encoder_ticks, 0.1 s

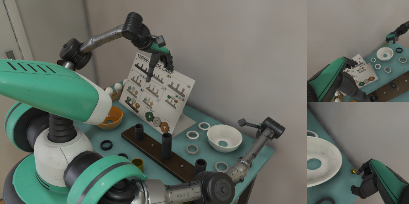R joints 76 28 -35 43 60 -62 -24, 739 -304 56, 8 3 -100, 93 37 8, 22, tips 15 21 124, 15 73 125, 6 44 75, -9 40 66, -22 39 60. L joints 127 23 -70 94 -97 107 -111, 455 12 386, 0 0 -100, -100 0 0, 96, tips 15 12 123, 21 -106 124, 4 -106 125, -13 -107 122, -28 -104 102. Torso joints 225. Base. Camera -130 -551 823, 57 59 -57, 71 -70 -1
2909,2367,1647,2537,2732,1340,1774,22,15,21,124,15,73,125,6,44,75,-9,40,66,-22,39,60,3492,2311,1250,3122,945,3265,783,96,15,12,123,21,-106,124,4,-106,125,-13,-107,122,-28,-104,102,225,0,0,2048

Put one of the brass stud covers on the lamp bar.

2905,2350,1640,2536,2685,1400,1853,23,15,21,124,15,73,125,6,44,75,-9,40,66,-21,39,60,3492,2311,1250,3122,945,3265,784,96,15,12,123,21,-106,124,4,-106,125,-13,-107,122,-28,-104,102,225,0,0,2048
